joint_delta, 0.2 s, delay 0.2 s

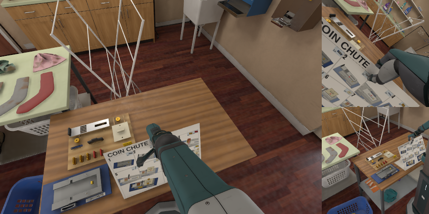R joints -103 13 125 6 -2, -61 477 246, 2 0 -100, -24 97 -1, 9, tips 15 29 125, 21 54 127, 4 52 126. Torso joints 684. Base. Head 85 55. Camera -54 245 826, 5 57 -82, 100 -9 0

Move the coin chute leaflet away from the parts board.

R500497506495500491t504537485i497477490m500493495 E500500
